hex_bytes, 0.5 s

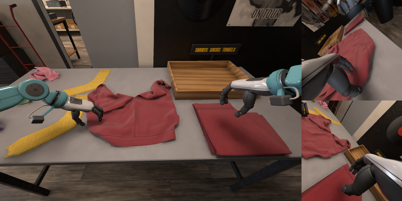R 279 296 285, 0 100 0, -31 0 95, 46, tips 15 16 125, 21 77 126, 4 77 125. L -265 421 320, 0 100 0, -92 0 -40, 53, tips 15 -13 124, 21 -81 125, 4 -81 125. Base. Head 0 43. Camera 1278, 0 68 73, 100 0 0

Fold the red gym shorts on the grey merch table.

7B07DC80D7FC8007CC85480080080080080080080080080080080283C7F67FA843715800800800800800800800800800800800800800800
